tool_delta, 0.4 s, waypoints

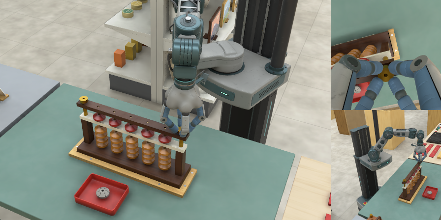R 61 819 942, 0 100 0, 9 0 -100, 21, tips 0 -20 156, 20 0 157, 0 20 157, -20 0 156. Base. Camera 1044, 1 62 78, 100 -1 0

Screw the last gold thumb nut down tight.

R500500500500500612486t500508496i484500492m500484492r515500492 B500500500
